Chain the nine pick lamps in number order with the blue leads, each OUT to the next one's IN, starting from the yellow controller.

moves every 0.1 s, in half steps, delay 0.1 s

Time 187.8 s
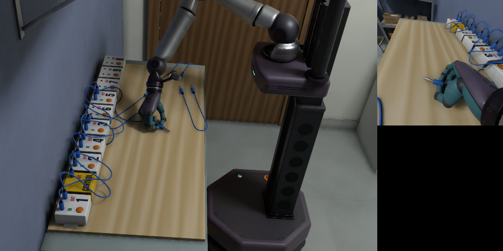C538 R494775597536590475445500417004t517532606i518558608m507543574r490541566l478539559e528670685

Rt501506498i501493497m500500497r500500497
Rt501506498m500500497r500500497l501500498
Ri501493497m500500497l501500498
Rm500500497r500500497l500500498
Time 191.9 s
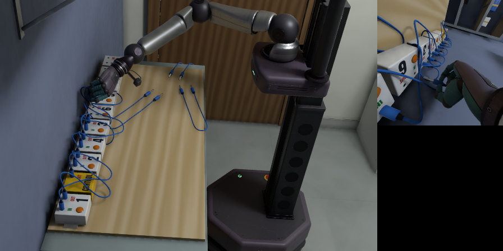C538 R429744598411543484518500402002t518534606i518557608m507545563r490543556l478542551e530697694

R513522510
R506528503
R503528500
R504520487
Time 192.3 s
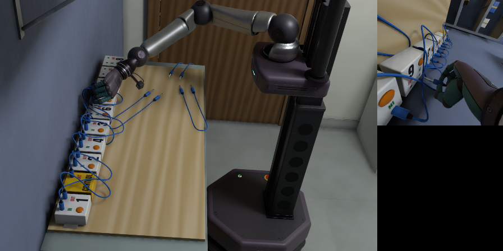C538 R431746600411542483518499402002t518534606i518557608m507545563r490543556l478542551e532701696

R505508474
R508502463
R509500459
R508498457
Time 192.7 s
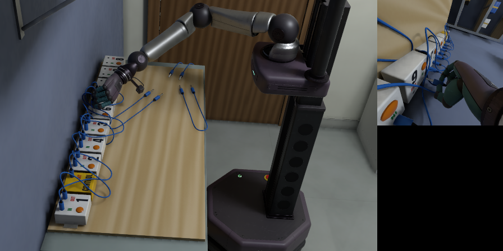C538 R431750597411542483518499402002t518534606i518557608m507545563r490543556l478542551e530702694

R508498460
R507498473
R504498487
R497498511
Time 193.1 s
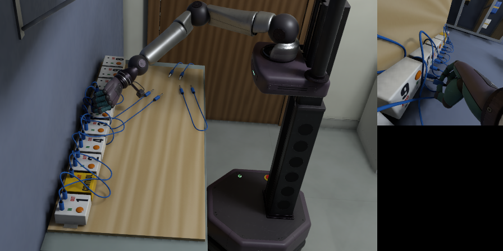C538 R432750591411541484518499402002t517534606i518557608m507545563r490543556l478542551e527698689

R489496531
R484496546
R483496547
R487498534
